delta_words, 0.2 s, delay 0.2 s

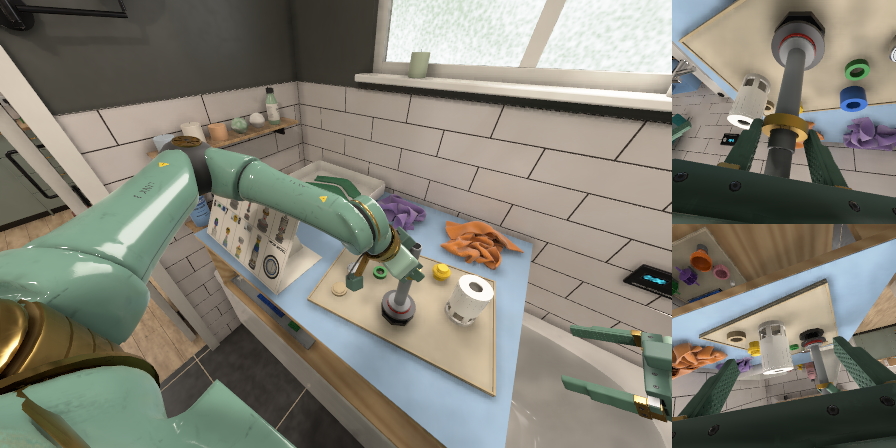R 424 427 161, -54 66 53, -70 -1 -71, 110. L 159 376 321, 60 76 25, -41 1 91, 49. Base. Camera 1443, 0 63 78, 100 0 0

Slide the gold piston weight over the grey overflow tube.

R right 0 L left 1 down 90 away 2 tipaway 0 close 10
